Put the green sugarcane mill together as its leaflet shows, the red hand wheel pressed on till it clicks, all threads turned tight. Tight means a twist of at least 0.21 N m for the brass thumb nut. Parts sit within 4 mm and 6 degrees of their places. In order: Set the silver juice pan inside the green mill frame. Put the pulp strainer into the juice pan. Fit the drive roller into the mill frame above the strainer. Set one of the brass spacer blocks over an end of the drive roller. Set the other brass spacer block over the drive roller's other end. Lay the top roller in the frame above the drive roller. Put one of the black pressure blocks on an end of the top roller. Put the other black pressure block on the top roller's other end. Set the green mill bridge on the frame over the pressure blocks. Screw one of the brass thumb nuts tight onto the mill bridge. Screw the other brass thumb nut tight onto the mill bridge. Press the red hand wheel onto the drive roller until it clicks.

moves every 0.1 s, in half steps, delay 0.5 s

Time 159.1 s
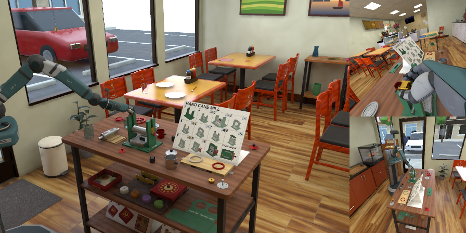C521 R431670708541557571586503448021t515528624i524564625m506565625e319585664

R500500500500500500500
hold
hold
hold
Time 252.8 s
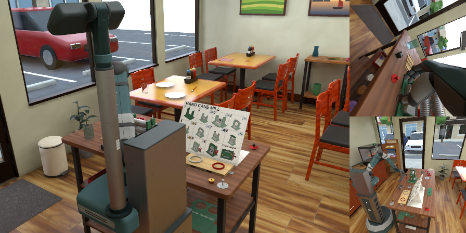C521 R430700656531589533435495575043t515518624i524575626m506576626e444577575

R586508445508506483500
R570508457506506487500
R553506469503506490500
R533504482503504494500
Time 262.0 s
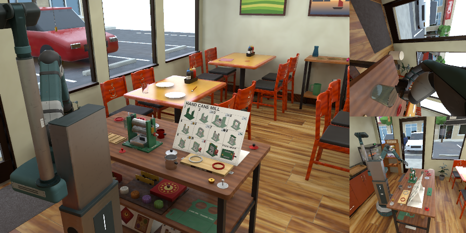C521 R340681707538574555417501556021t515528624i525563626m507564625e359571610

R408454538500488500500
R425464530502490500500
R445474521502494502500
R466484512500496502500
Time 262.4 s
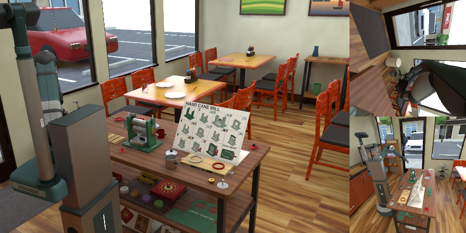C521 R321671716532574559412501547021t515528624i525563626m507564625e353573610

R483490506
hold
hold
hold
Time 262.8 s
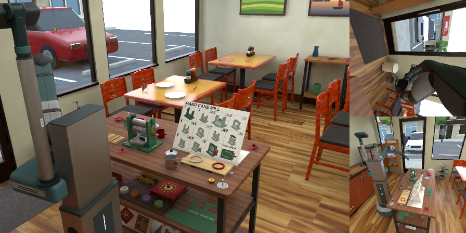C521 R305663723528574561409501541021t515528624i525563626m507564625e348576613

Rt504522493m499490496 B499500500
B494500499
B486500498
B478500496
B471500495
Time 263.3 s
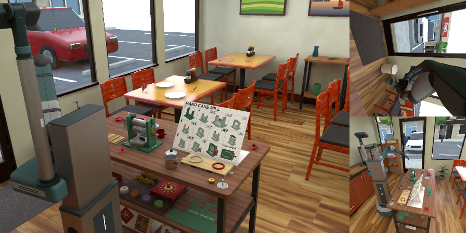C521 R303662724527574561409500541021t515528624i525563626m507564625e348576613

B465500493
B458500492
B452501491
B446501491
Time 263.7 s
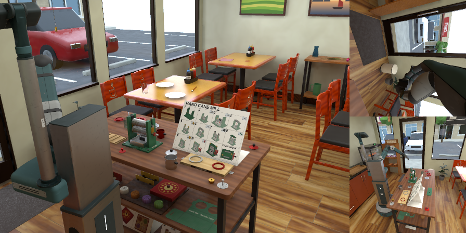C521 R307662723528574561409501541021t516527624i525563626m506564625e353576611

B441501491
B437500491
B434501490
B431501488
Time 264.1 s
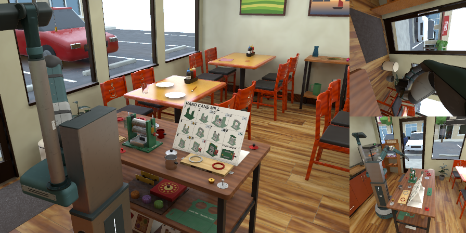C521 R324662718529574560410500543021t516527624i525563626m506564625e370576605

B428501488
B426501489
B426501489
B426501489
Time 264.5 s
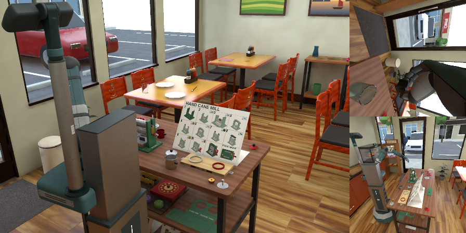C521 R352662709530574560411500545021t516527624i525563626m506564625e395576594

B427501489
B429501489
B431501489
B434501489
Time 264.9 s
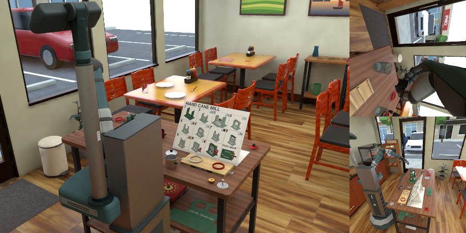C521 R386662697533574558413500549021t516527624i525563626m506564625e424576581

B438500490
B443500492
B448500491
B453500491
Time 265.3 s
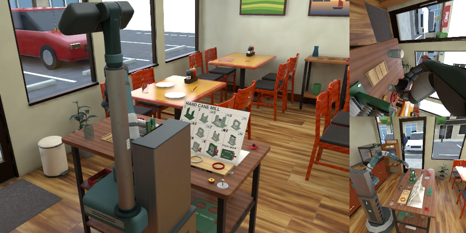C521 R419662684535574557414500551021t516527624i525563626m506564625e453576567

B459500493
B466500494
B473500495
B480500496
